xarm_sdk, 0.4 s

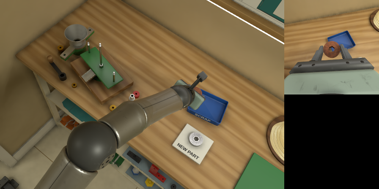R 811 -92 164, 70 -8 -71, -11 -99 0, 55. Base. Camera 226 -175 1052, 44 23 -87, 60 -79 10
arm.set_servo_cartesian([810.8, -91.9, 164.3, 179.8, -44.7, -6.1])
arm.set_gripper_position(425)
base.move(0.0, 0.0, 0.0)

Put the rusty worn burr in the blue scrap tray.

arm.set_servo_cartesian([867.9, -145.8, 111.9, 180.1, -44.9, -10.0])
arm.set_gripper_position(348)
base.move(0.0, 0.1, 0.0)
